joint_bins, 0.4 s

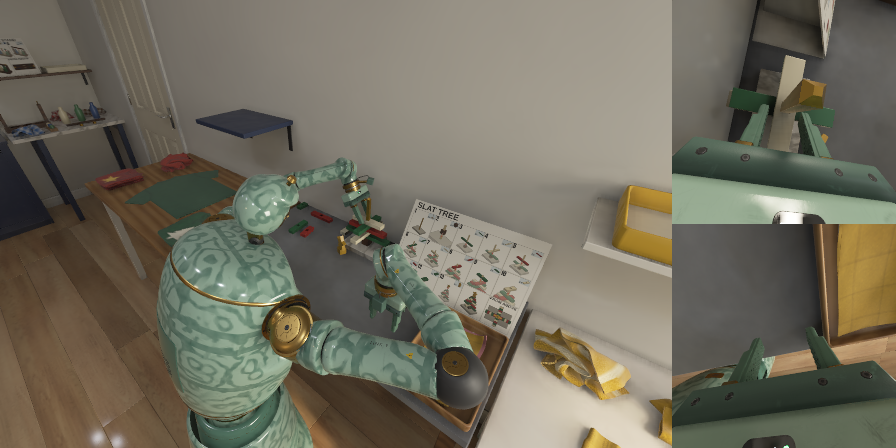R joints 140 65 -105 139 -107 108 -155, 393 -247 102, 0 0 -100, 21 -98 0, 59. L joints 109 35 -73 77 134 -98 -5, 658 136 141, 10 -49 -86, -98 -21 0, 42. Torso joints 139. Base. Camera -44 -625 789, 50 67 -55, 80 -60 -1

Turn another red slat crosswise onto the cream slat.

128 128 128 128 128 128 128 137 136 139 130 128 143 113 128 98 128 128 128 128
